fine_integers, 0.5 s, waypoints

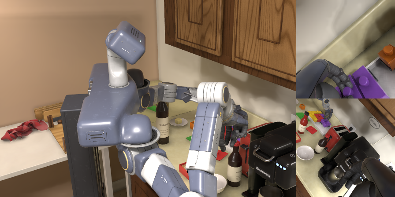R 350 -179 416, 0 0 -100, 69 72 0, 22, tips 15 29 124, 24 65 125, 6 66 125, -10 40 66, -21 39 59. L 632 547 69, -1 -1 -100, -93 -37 1, 10, tips 15 -34 124, 24 -59 125, 7 -59 125, -10 -43 56, -22 -42 51. Base. Camera 79 -1087 971, 4 92 -39, 100 -6 -5
34963,-17853,41625,11689,29116,-3,2167,1477,2857,12447,2418,6477,12524,641,6572,12534,-973,4032,6607,-2092,3890,5927,63241,54693,6861,25815,-17596,15,1026,1468,-3358,12404,2366,-5874,12493,659,-5894,12470,-1044,-4271,5612,-2182,-4172,5124,0,0,0

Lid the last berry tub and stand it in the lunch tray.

34932,-17849,41638,11688,29112,-7,2186,1486,2836,12451,2417,6413,12520,640,6576,12531,-979,4049,6559,-2068,3878,5922,63044,54648,6195,25827,-17597,19,0,1534,-4410,12087,2320,-5352,12322,639,-5469,12289,-1067,-4304,5595,-2130,-4123,5161,-10,15,1
